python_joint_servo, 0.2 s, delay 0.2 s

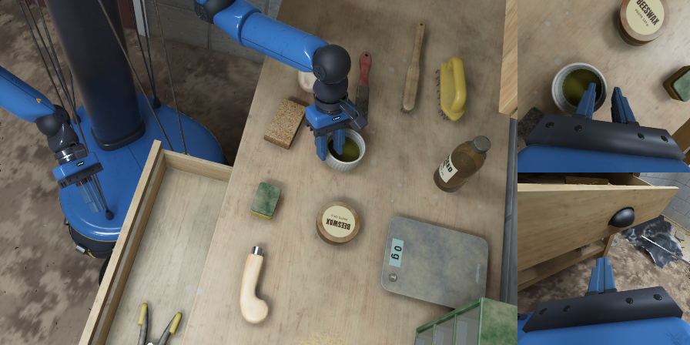R joints -41 -34 82 -100 -37 -80, 311 -190 31, 89 -1 -45, 18 -91 37, 0. L joints 16 2 110 9 -90 158, 510 302 207, 39 -6 -92, -14 -99 0, 31. Torso joints 750. Camera 861 -205 1297, -32 28 -91, 52 85 9
right.servo_j([-0.720, -0.589, 1.432, -1.738, -0.650, -1.404])
right.gripper.move(0.000)
left.servo_j([0.280, 0.032, 1.912, 0.161, -1.573, 2.751])
left.gripper.move(0.031)
torso.move(0.750)

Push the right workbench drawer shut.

right.servo_j([-0.535, -0.518, 1.424, -1.718, -0.520, -1.449])
left.servo_j([0.301, -0.027, 2.135, 0.188, -1.701, 2.763])
left.gripper.move(0.063)
